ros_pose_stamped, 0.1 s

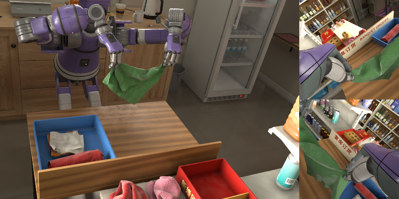R 500 16 343, -1 8 -100, 92 40 2, 0, tips 14 40 125, 21 51 126, 4 50 127, -13 47 121. L 501 260 339, -7 -11 -99, -98 20 5, 0, tips 14 -40 125, 20 -51 126, 4 -46 125, -12 -47 121. Base. Camera 1634 -404 927, -75 41 -52, 39 91 16
right_pose: {position: {x: 0.4996, y: 0.0159, z: 0.3427}, orientation: {x: -0.549, y: -0.835, z: -0.031, w: 0.028}}
right_gripper: {position: 0.0000}
right_thumb: {thumb_x: 0.0142, thumb_y: 0.0396, thumb_z: 0.1250}
right_index: {index_x: 0.0212, index_y: 0.0508, index_z: 0.1258}
right_middle: {middle_x: 0.0043, middle_y: 0.0502, middle_z: 0.1266}
right_ring: {ring_x: -0.0126, ring_y: 0.0469, ring_z: 0.1213}
left_pose: {position: {x: 0.5012, y: 0.2597, z: 0.3394}, orientation: {x: 0.630, y: -0.773, z: 0.020, w: 0.064}}
left_gripper: {position: 0.0000}
left_thumb: {thumb_x: 0.0141, thumb_y: -0.0403, thumb_z: 0.1250}
left_index: {index_x: 0.0201, index_y: -0.0508, index_z: 0.1257}
left_middle: {middle_x: 0.0041, middle_y: -0.0462, middle_z: 0.1246}
left_ring: {ring_x: -0.0125, ring_y: -0.0473, ring_z: 0.1211}
base: {forward: 0.0000, left: 0.0000, turn_left: 0.000}

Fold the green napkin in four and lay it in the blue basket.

right_pose: {position: {x: 0.5000, y: 0.0216, z: 0.3336}, orientation: {x: -0.588, y: -0.807, z: -0.026, w: 0.033}}
right_gripper: {position: 0.0005}
right_thumb: {thumb_x: 0.0168, thumb_y: 0.0600, thumb_z: 0.1174}
right_index: {index_x: 0.0203, index_y: 0.0376, index_z: 0.1210}
right_middle: {middle_x: 0.0048, middle_y: 0.0424, middle_z: 0.1226}
right_ring: {ring_x: -0.0125, ring_y: 0.0467, ring_z: 0.1212}
left_pose: {position: {x: 0.5027, y: 0.2642, z: 0.3522}, orientation: {x: 0.627, y: -0.778, z: 0.018, w: 0.022}}
left_thumb: {thumb_x: 0.0168, thumb_y: -0.0608, thumb_z: 0.1167}
left_index: {index_x: 0.0195, index_y: -0.0386, index_z: 0.1211}
left_middle: {middle_x: 0.0046, middle_y: -0.0421, middle_z: 0.1224}
left_ring: {ring_x: -0.0125, ring_y: -0.0475, ring_z: 0.1211}
base: {forward: 0.0000, left: 0.0001, turn_left: 0.000}
